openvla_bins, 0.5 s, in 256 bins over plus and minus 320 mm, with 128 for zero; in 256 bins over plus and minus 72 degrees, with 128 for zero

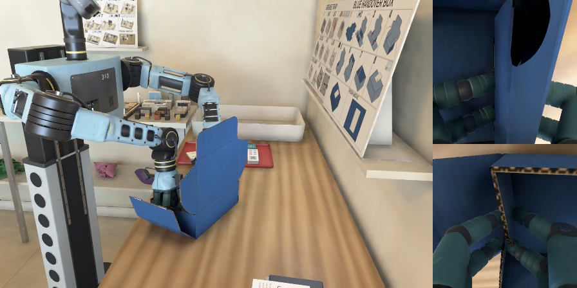R -131 203 1010, 8 98 17, 51 -19 84, 0, tips 19 -1 129, 19 14 132, -19 6 129, -19 -8 129. L 2 178 1218, 5 90 44, 50 -40 77, 5, tips 19 6 106, 19 -15 106, -19 -16 106, -19 5 105. Base. Camera 592, 1 -94 -35

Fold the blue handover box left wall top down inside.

129 128 128 128 128 128 0 128 128 128 128 128 128 128 128 128 128 128 128 129 123 126 127 128 127 0 128 128 128 128 127 128 128 128 128 128 128 128 128 128 128
